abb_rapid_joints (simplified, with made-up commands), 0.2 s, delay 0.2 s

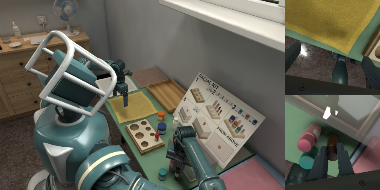R joints 101 63 -101 128 -86 86 -145, 352 -232 69, -1 0 -100, 50 -86 -1, 17. L joints 98 67 -85 125 99 -98 58, 360 265 126, 0 0 -100, 0 -100 0, 110. Torso joints 252. Base. Camera -69 -556 823, 47 66 -59, 82 -58 1
T_ROB_R: MoveAbsJ [101.2,62.6,-100.6,127.9,-86.0,86.4,-145.5], v10, fine, tool0;
T_ROB_R: g_MoveTo 17.0;
T_ROB_L: MoveAbsJ [97.9,67.2,-85.2,124.5,99.5,-98.1,58.2], v10, fine, tool0;
T_ROB_L: g_MoveTo 110.0;
Set_torso [252.5];
Set_base [0.0,0.0,0.0];

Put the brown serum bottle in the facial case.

T_ROB_R: MoveAbsJ [107.1,62.0,-95.6,126.5,-77.7,92.8,-145.5], v200, fine, tool0;
T_ROB_R: g_MoveTo 14.3;
T_ROB_L: MoveAbsJ [97.9,67.2,-85.3,124.6,99.4,-98.0,58.2], v10, fine, tool0;
Set_base [-0.1,-0.1,0.0];
